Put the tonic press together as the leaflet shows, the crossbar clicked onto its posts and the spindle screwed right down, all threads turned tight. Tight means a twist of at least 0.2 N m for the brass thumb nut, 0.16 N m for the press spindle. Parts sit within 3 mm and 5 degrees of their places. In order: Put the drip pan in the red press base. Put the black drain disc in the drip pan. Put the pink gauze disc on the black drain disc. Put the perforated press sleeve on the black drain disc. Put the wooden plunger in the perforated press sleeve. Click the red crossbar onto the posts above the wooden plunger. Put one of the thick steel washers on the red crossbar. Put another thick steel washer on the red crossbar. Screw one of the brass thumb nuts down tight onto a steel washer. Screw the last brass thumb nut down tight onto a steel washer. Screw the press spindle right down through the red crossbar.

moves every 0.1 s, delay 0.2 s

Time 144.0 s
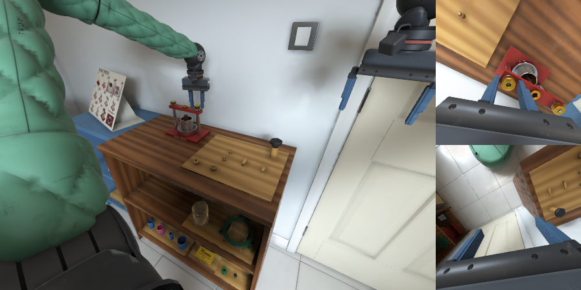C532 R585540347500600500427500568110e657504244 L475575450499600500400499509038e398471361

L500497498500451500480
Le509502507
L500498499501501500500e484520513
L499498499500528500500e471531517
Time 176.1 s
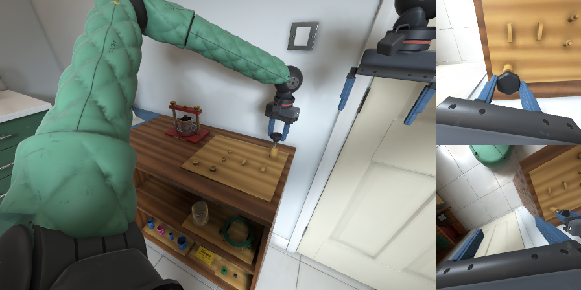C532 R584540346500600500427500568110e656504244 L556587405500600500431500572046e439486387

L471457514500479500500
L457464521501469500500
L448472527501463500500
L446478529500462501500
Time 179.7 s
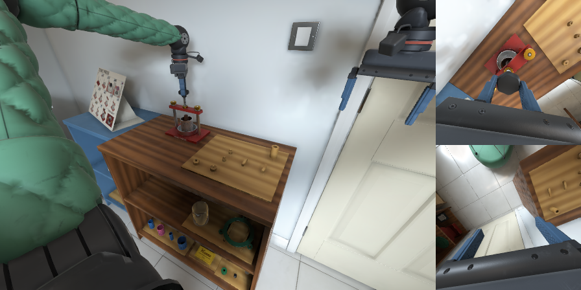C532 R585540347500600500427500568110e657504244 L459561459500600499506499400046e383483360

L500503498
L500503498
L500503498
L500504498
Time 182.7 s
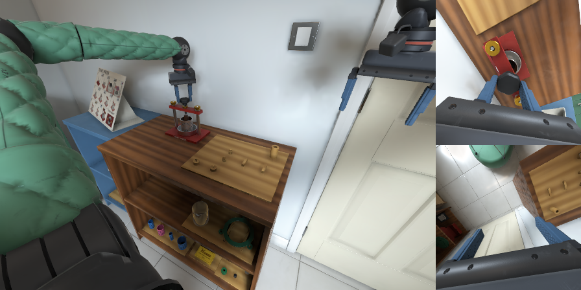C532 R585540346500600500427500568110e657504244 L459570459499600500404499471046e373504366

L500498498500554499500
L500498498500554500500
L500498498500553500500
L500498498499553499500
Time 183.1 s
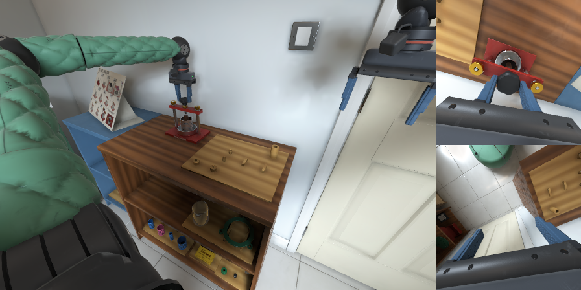C532 R585540346500600500427500568110e657504244 L459570459500600500413500549046e370514368

L500498498499553499500
L500498498500554499500
L500498498500553499500
L500498498500554500500
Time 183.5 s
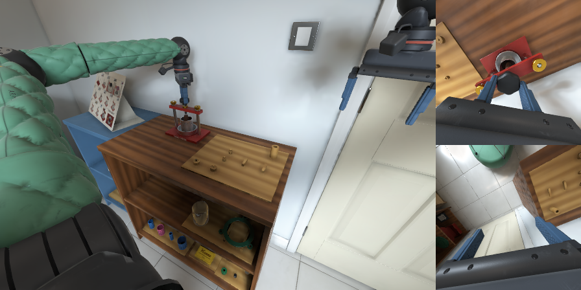C532 R585540346500600500427500568110e657504244 L459570459500600500473500596046e369521370

L500498498500553500500
L500498499500554500500
L499498499500553500500
L499497499500553500500
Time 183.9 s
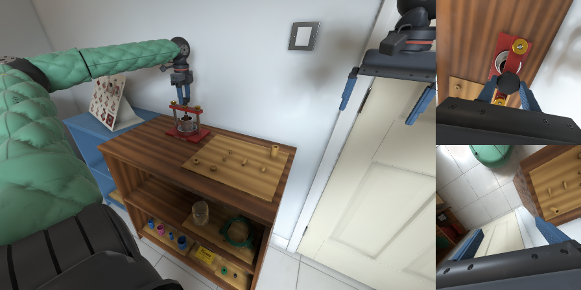C532 R585540346500600500427500568110e657504244 L460570459500600500550500587046e368526371

L500497499500554500500
L500497499500553500500
L500497499500554500500
L500497499500554500500
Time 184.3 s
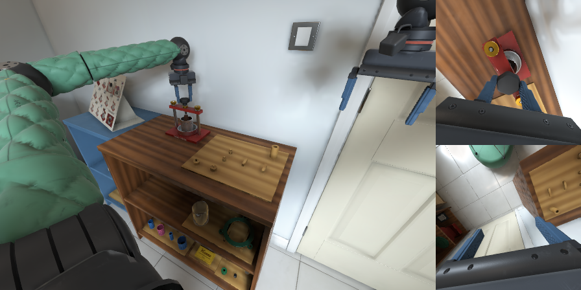C532 R585540347500600500427500568110e657504244 L459570459500600500597500525046e368529372

L500497499500550500500
L500497499500531500500
hold
hold
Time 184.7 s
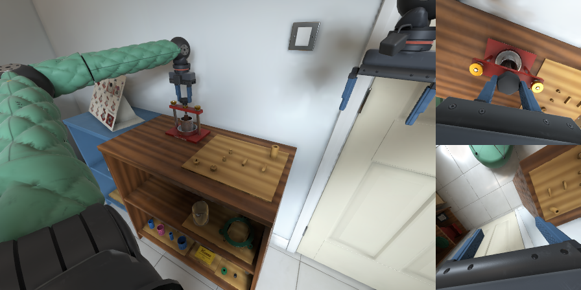C532 R585540347500600500427500568110e657504244 L459570459500600499588500453046e368530373

hold
L500498499501492500511
L500498499501482500500
L500498499501466500500
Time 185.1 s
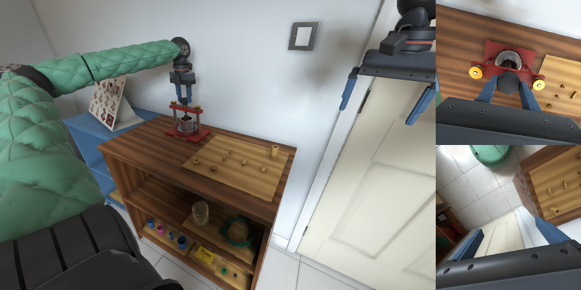C532 R585540346500600500427500568110e658504244 L459570459500600499587500450046e368530373

L500499498501452500500
L499498498500446501500
L499498498500447501500
L499498498500446501500
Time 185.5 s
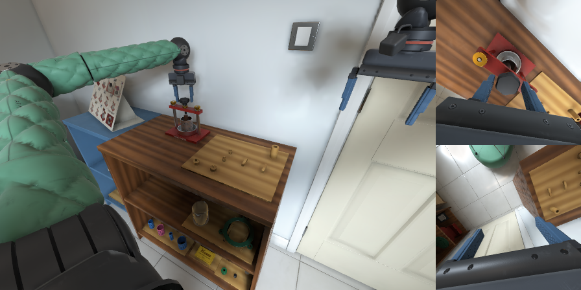C532 R585540346500600500427500568110e657504244 L459570459500600500600500503057e368529372

L499498498500446500500
L499497498501446501500
L499498498501445501500
L500498497500445501500
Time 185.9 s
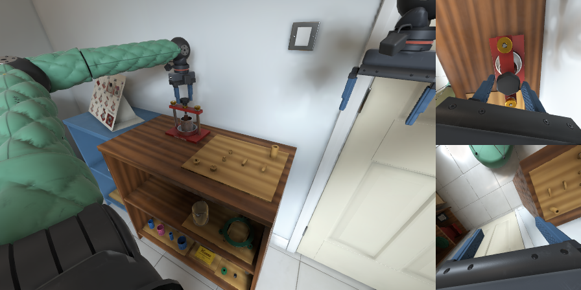C532 R585540346500600500427500568110e657504244 L459570459500600499567501574057e368525372

L500498498500446500500
L500497498500446501500
L499497498500446501500
L499497498500446501500
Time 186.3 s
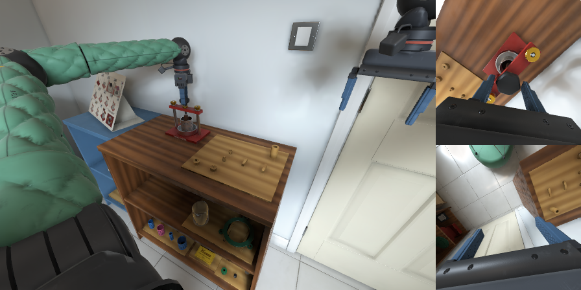C532 R585540346500600500427500568110e657504244 L459570459499600499492501600057e369521371

L499498498500445500500
L500498498501445501500
L500498498501445501500
L500498498500445501500
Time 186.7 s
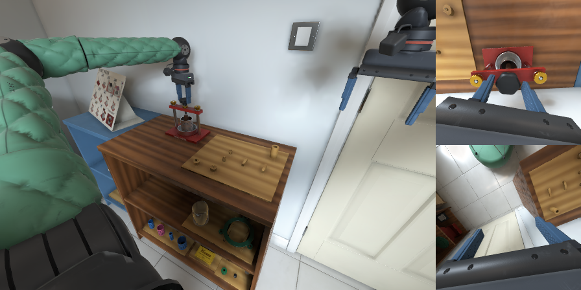C532 R585540346500600500427500568110e657504244 L459570459499600498423501564057e370515369

L500498498500446500500
L499498498500447500500
L499497498501446500500
L500497498501446501500e515476499
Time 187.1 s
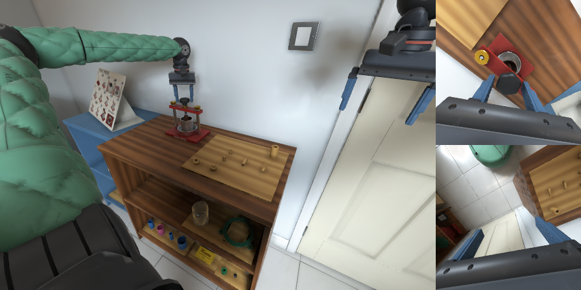C532 R585540346500600500427500568110e657504244 L459570459500600498401499488057e372508368

L500498498500451501485
L500498498500477500500
L500498499500505500500
L499498499500532500500
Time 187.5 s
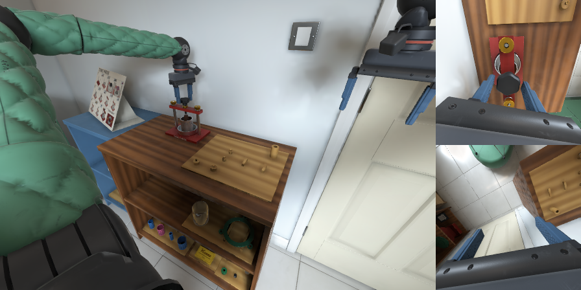C532 R585540346500600500427500568110e657504244 L459570459500600498433498426057e375498365

L499498499500548499500e498519510
L499498499500556499500
L499498499500557499500
L500498499500557499500
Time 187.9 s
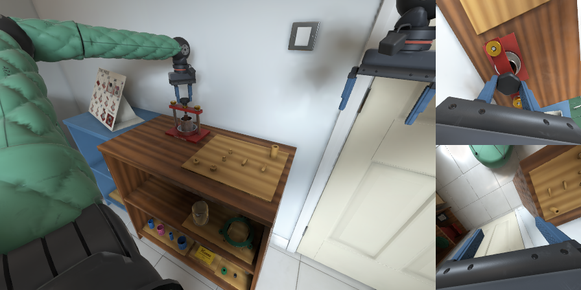C532 R585540347500600500427500568110e657504244 L459570459500600497406499467046e374503366

L500498499500558498500
L500498499500557498500
L500498499500556498500
L500498499500556498500e502510506
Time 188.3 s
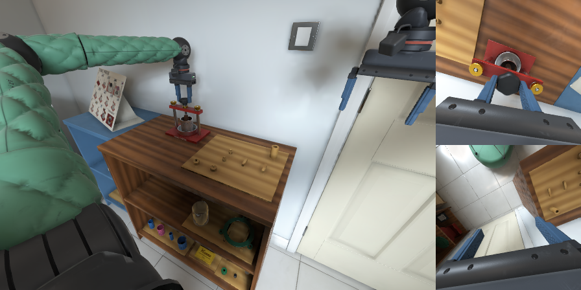C532 R585540347500600500427500568110e657504244 L459570459498600498412500548046e371512369

L500498499500558498500
L500498498499557499500
L500497498499556499500
L500497498499557498500
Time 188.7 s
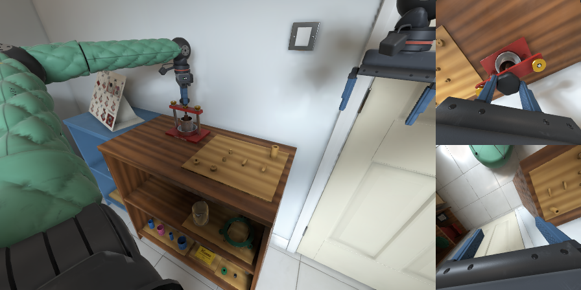C532 R585540347500600500427500568110e657504244 L459570459498600499477500597046e369519370

L500497498499558498500
L500497498499557499500
L500497498500557499500
L500497498500557499500
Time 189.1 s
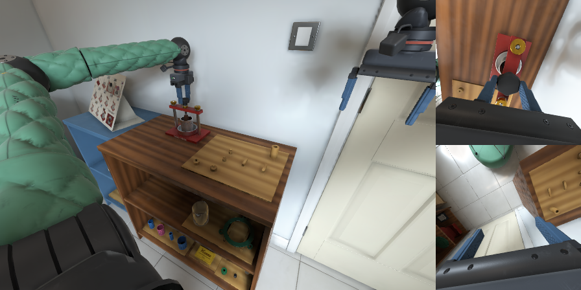C532 R585540346500600500427500568110e658504244 L459570459499600499556501583046e368525371

L500497498499556499500
L500497497500557499500
L500497497500556499500
L500497497500555499500
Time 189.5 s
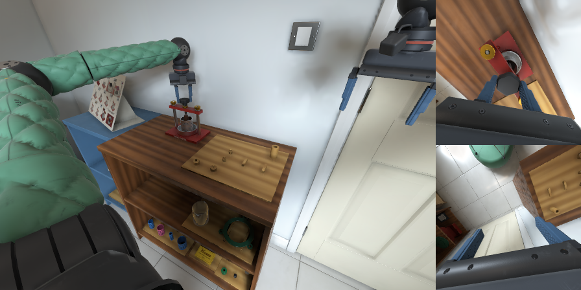C532 R585540346500600500427500568110e657504244 L459571459500600499599501513046e368528372

L500497497500552499500
L500497497499533499500
hold
hold
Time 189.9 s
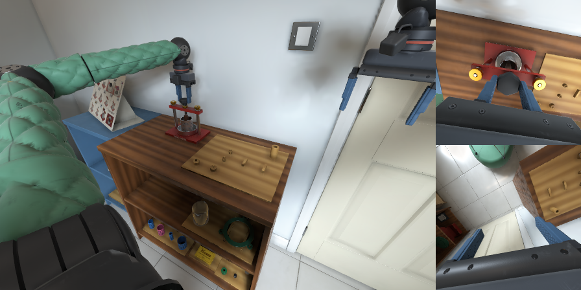C532 R585540346500600500427500568110e657504244 L459571459499600500580500441046e368530372

hold
L499497498500492499511
L499497498500482499500
L499498498500465499500
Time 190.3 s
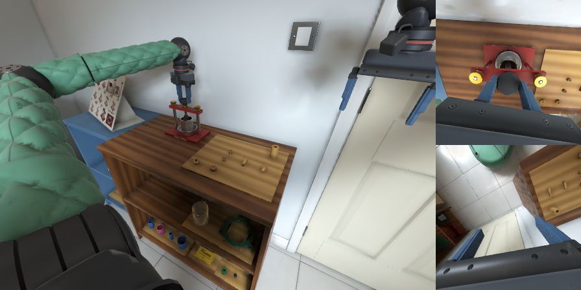C532 R585540346500600500427500568110e657504244 L459571459499600500578500438046e368530373

L500499498500452500500
L500499498500445500500
L500498498500445500500
L499498498500444500500e506489502
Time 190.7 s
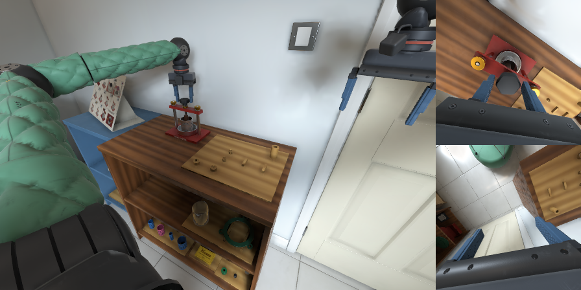C532 R585540346500600500427500568110e657504244 L459570459500600500599500489057e368530372

L499497499500444500500
L499498498500444500500
L499498498500444501500
L499498498500444501500
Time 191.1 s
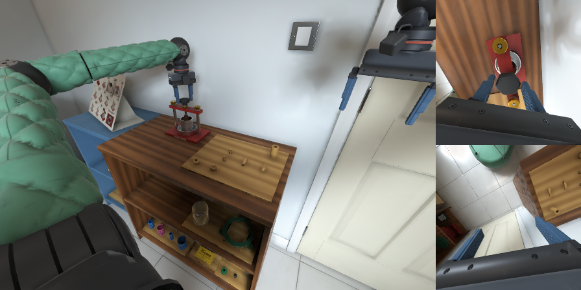C532 R585540346500600500427500568110e657504244 L459570459501600500575500567057e368528372

L500497498501444501500
L500497498501443500500
L499498498501444500500
L499499498500443500500
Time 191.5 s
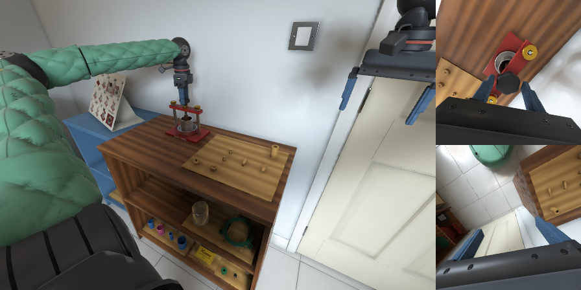C532 R585540346500600500427500568110e657504244 L459570459499600501502499600057e368523371

L499498498500443500500
L499497498500444500500
L499498498500445500500
L500497498501445500500
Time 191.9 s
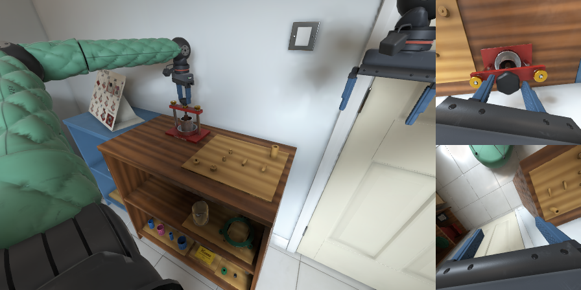C532 R585540346500600500427500568110e657504244 L459570459499600500426499567057e369517370

L500498498501443501500
L500497498500443500500
L499498498500443500500
L500497498501445500500
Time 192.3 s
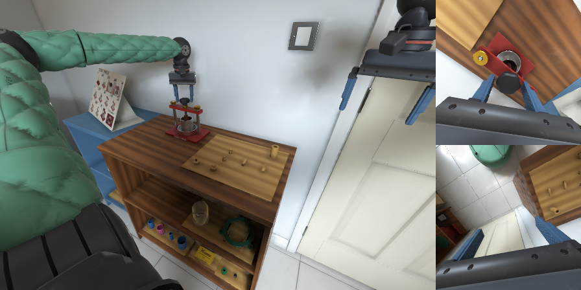C532 R585540346500600500427500568110e657504244 L459570459498600499400498491057e371510368

L500498498501449500485
L500498498500475500500
L499498498500505500500
L499498499500532500500
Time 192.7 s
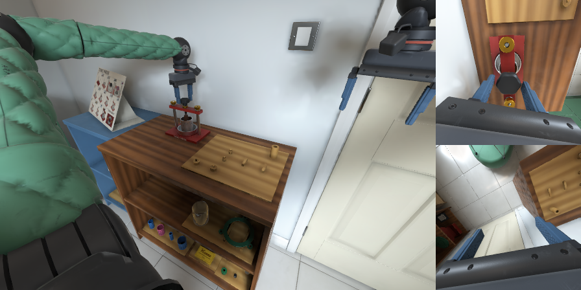C532 R585540346500600500427500568110e657504244 L459570459499600499433498426057e374502366

L499498499500548500500
L500498499500555499500e499518509
L500498499500556499500
L500498499500556500500
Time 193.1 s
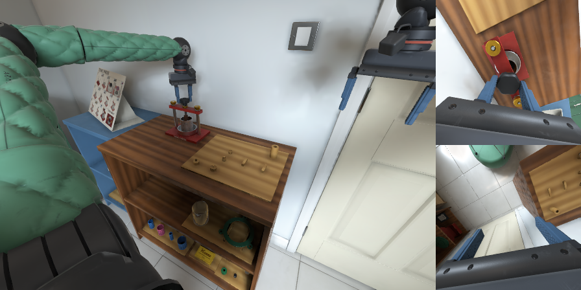C532 R585540347500600500427500568110e657504244 L459570459498600499405498468046e372507367

L500498499500557499500
L500498499500556499500
L500498499500556499500
L500498499500557499500
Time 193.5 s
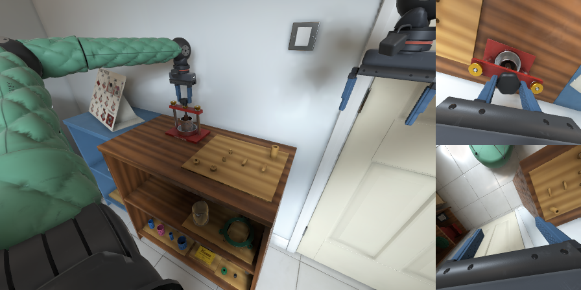C532 R585540347500600500427500568110e657504244 L459571459498600500413498549046e370515369

L500498499499558499500
L500497499499557499500
L500497499499556499500
L500497499499557499500
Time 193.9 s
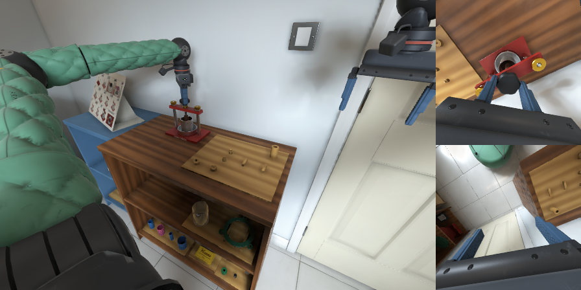C532 R585540347500600500427500568110e657504244 L459571459499600501477499597046e369522371

L500497499499556500500
L500497498500558500500
L500497498500557500500
L500497498499558500500
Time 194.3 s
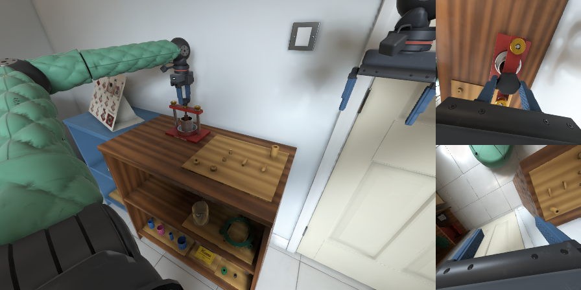C532 R585540347500600500427500568110e657504244 L459571459500600500556500583046e368527372

L500497498499556500500
L500497498500557500500
L500497498500556500500
L500497498500556500500
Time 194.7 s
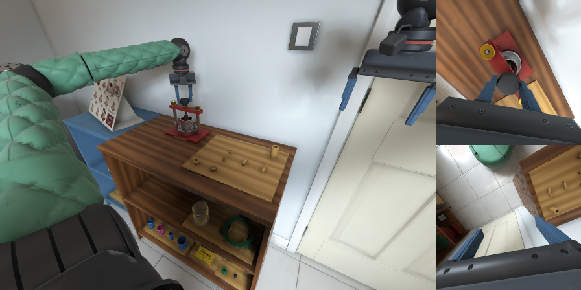C532 R585540346500600500427500568110e658504244 L459571459500600500599500513046e368529372

L500497498500552499500
L500497498500534499500
L500497498500512500500
hold
